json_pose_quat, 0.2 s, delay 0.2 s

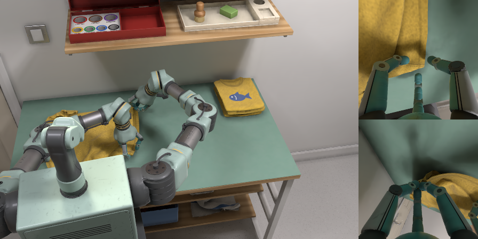R 676 -249 865, 37 40 -84, -84 52 -13, 1, tips 0 -6 147, 2 7 147, -11 4 141. L 473 -180 808, -1 -8 -100, 17 -98 8, 44, tips 0 31 147, 26 -15 146, -26 -15 147. Base. Camera -563 -117 1993, 69 -19 -70, -25 -97 1
{"right": {"position": [0.676, -0.249, 0.865], "rotation": [0.272, -0.481, 0.829, 0.080], "gripper": 0.001, "thumb": [0.000, -0.006, 0.147], "index": [0.002, 0.007, 0.147], "middle": [-0.011, 0.004, 0.141]}, "left": {"position": [0.473, -0.180, 0.808], "rotation": [0.041, 0.996, 0.085, -0.007], "gripper": 0.044, "thumb": [0.000, 0.031, 0.147], "index": [0.026, -0.015, 0.146], "middle": [-0.026, -0.015, 0.147]}, "base": [0.000, 0.000, 0.000]}

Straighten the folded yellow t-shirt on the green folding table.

{"right": {"gripper": 0.024, "thumb": [0.000, 0.020, 0.129], "index": [-0.027, -0.016, 0.118], "middle": [0.007, -0.004, 0.129]}, "left": {"position": [0.473, -0.180, 0.804], "gripper": 0.045}}
